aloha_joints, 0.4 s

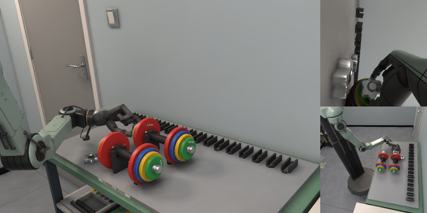R joints -76 15 76 -85 -86 29, 443 402 85, 67 -64 -38, 74 57 35, 32, tips 3 20 146, 24 88 151, 8 54 76, -13 52 67. Torso joints 668. Base. Camera 387 -695 554, 13 93 -33, 98 -17 -8
[-1.324, 0.262, 1.319, -1.480, -1.498, 0.515, 0.28, 0.003, 0.020, 0.146, 0.024, 0.088, 0.151, 0.008, 0.054, 0.076, -0.013, 0.052, 0.067, 0.668, 0.000, 0.000, 0.000]

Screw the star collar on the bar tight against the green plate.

[-1.311, 0.278, 1.358, -1.382, -1.511, 0.358, 0.41, 0.018, 0.012, 0.148, 0.018, 0.103, 0.148, 0.008, 0.053, 0.086, -0.013, 0.048, 0.077, 0.668, 0.000, 0.000, 0.000]
